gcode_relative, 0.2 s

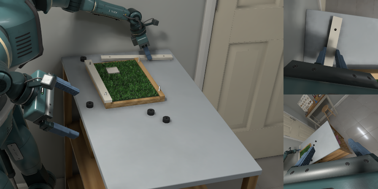R 332 -337 368, 70 40 -59, 18 -90 -40, 110. L 458 680 20, 39 11 -92, 26 -97 -1, 29. Base. Camera 534 -1245 1001, -4 85 -53, 99 9 7

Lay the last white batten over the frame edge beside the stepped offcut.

T2 G91 G1 X0.5 Y-0.5 Z23.3 A0.0 B0.0 C0.0 S17.8
